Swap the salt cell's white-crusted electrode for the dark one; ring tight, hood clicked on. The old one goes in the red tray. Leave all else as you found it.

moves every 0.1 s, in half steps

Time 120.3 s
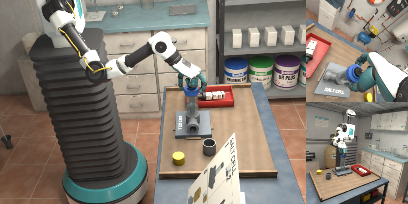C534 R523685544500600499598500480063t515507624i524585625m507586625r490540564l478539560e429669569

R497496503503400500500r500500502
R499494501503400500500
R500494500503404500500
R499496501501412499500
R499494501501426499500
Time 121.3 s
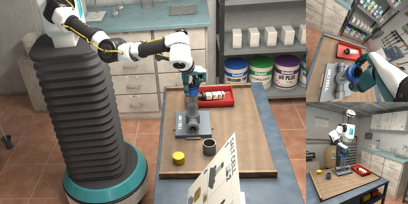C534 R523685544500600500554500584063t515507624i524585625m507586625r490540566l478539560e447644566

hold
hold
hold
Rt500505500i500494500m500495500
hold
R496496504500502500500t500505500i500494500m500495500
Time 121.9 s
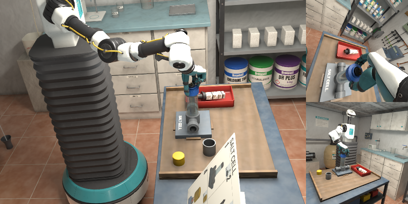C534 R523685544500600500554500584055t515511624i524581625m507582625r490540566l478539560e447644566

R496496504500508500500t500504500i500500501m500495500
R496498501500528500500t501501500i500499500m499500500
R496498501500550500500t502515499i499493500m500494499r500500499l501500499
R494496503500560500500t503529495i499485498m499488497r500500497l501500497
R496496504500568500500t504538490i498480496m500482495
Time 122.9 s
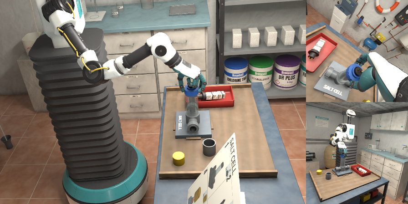C534 R523685544501600500598500479050t514514624i525579625m506579625r490540560l479540555e427667565

R499496504500612500500t503514498i498491499m500493499l500500498
R500496503500614500500t503511499i498492499m500494499r500501497l500501498
R500496503499614501500t502510499i498493499m500495499l500501498
R500496503500612503500t503514499i499492499m500494499
R499496504500612503500t503521497i499490499m500492498r499501499l500501499
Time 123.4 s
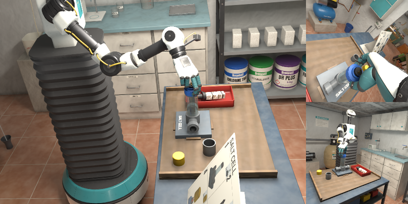C534 R523685544501600501532500405051t514512624i524579625m506578625r490541557l479541552e441670587

R499496504499608501500t504525496i499488499m500490498r499502499
R500496503499598501500i498488498l500501499
R499496504499578501500t504524496
R499494504500544503500t505523496i498489498
R499494504501514501500
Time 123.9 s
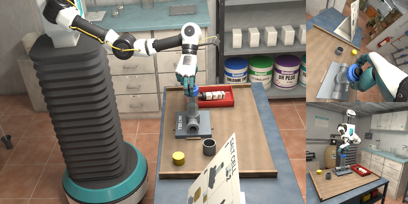C534 R523685544500600499468499405050t513513624i524579625m506578625r490542556l478542551e456655595

Rt505521497i499489499m500491498r500501500
hold
Rt503513499i499494499m500495499
R500496503t500502500i500499500m500499500r500499500
R500496503501496501500t499498500i500502500m500502500
R500496503501490501500t500496500i500504500m500504500
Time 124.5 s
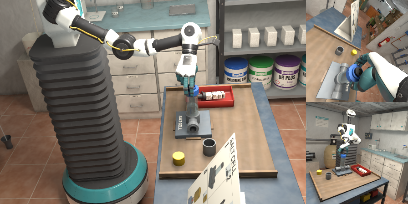C534 R523685544501600500470500405054t513511624i524580626m505580625r490542556l478542551e456655595

R499496504501472501500t501494500i500506500m500507500r500500501l500499501
R497496503500442500500t502496500m501506500r500499502
R496496501500414500500t501498500m501503500r500499506l501498505
R496496501500398500500t501501500r500499505l501499504
R497496503500392500500l501498504
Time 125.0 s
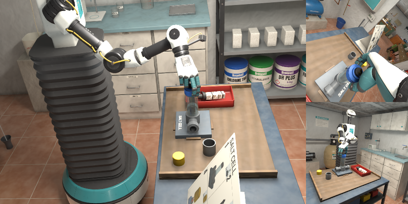C534 R523685544500600500536500407064t514507624i524586626m506586625r490541562l479540555e445668590

R497496503500390500500r500500502l500499504
R497496503500390500500r500500502l500500504
R500496503500388500500r500500502
R500496503501392499500r500500502
R497494503503394500500r500500502
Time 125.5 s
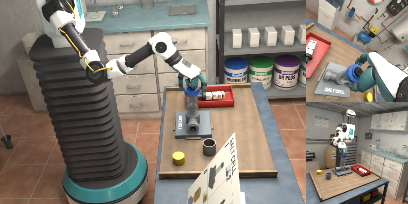C534 R523685544500600499598500480063t515508624i524586626m506586625r490541564l478539560e429669569

R497494503503398500500
R499494501503402500500
R499496501503402500500
R499494501503412500500
R499494501501426499500
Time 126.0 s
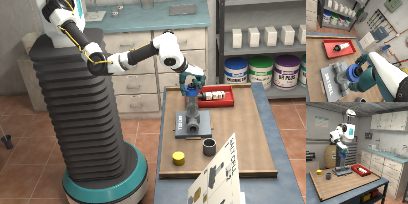C534 R523685544500600499583501556063t515508624i524586626m506586625r490541566l478539560e435656562

R499496501501438499500
R497496503500442500500
R496494504500460500500
R497494506500482500500
hold
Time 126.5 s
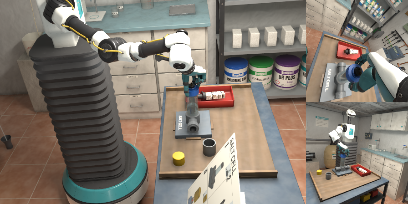C534 R523685544500600500553500585063t515508624i524586626m506586625r490541566l478539560e447644566

hold
Rt500502500i500499500m500498500
R494496503500502500500t500505500i500491500m500495500
R496496504500504500500m500495500
R497496503499508499500t500504500i500496500m500495500
